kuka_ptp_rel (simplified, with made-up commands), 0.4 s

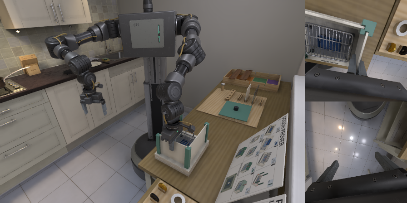R joints 81 36 -102 101 -74 -11 154, 491 -258 936, 0 0 -100, 0 100 0, 110. L joints 78 5 -124 41 -57 17 17, 638 199 859, -1 0 -100, 89 -45 -1, 3. Torso joints 864. Base. Camera 1212 241 1413, -86 -19 -47, -18 98 -6

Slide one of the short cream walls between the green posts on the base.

R: PTP_REL {A1 0.00, A2 -0.04, A3 0.00, A4 -0.13, A5 0.01, A6 0.05, A7 -0.08}
L: PTP_REL {A1 -0.61, A2 -0.52, A3 -0.45, A4 -1.38, A5 0.34, A6 0.56, A7 -0.40}
L: GRIP(0.3)
